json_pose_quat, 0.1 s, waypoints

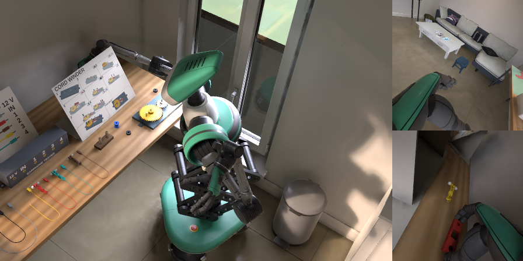R 594 -573 16, 12 -8 -99, 82 57 5, 71, tips 14 3 124, 24 89 125, 6 88 125, -10 40 64, -21 39 57. L 221 502 349, 85 -1 -53, 8 -99 15, 96, tips 15 12 123, 21 -106 124, 4 -106 125, -13 -107 122, -28 -104 102. Base. Camera 460 1377 1613, -18 -67 -72, -98 18 8
{"right": {"position": [0.594, -0.573, 0.016], "rotation": [0.070, 0.463, 0.883, -0.007], "gripper": 0.071, "thumb": [0.014, 0.003, 0.124], "index": [0.024, 0.089, 0.125], "middle": [0.006, 0.088, 0.125], "ring": [-0.010, 0.040, 0.064], "little": [-0.021, 0.039, 0.057]}, "left": {"position": [0.221, 0.502, 0.349], "rotation": [0.047, 0.872, 0.072, 0.482], "gripper": 0.096, "thumb": [0.015, 0.012, 0.123], "index": [0.021, -0.106, 0.124], "middle": [0.004, -0.106, 0.125], "ring": [-0.013, -0.107, 0.122], "little": [-0.028, -0.104, 0.102]}, "base": [0.000, 0.000, 0.000]}

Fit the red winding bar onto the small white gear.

{"right": {"position": [0.594, -0.573, 0.025], "rotation": [0.070, 0.462, 0.884, -0.008], "gripper": 0.050, "thumb": [0.015, 0.020, 0.124], "index": [0.023, 0.081, 0.126], "middle": [0.006, 0.082, 0.125], "ring": [-0.010, 0.040, 0.061], "little": [-0.021, 0.039, 0.055]}, "left": {"rotation": [0.046, 0.872, 0.072, 0.481]}, "base": [-0.001, 0.000, 0.001]}
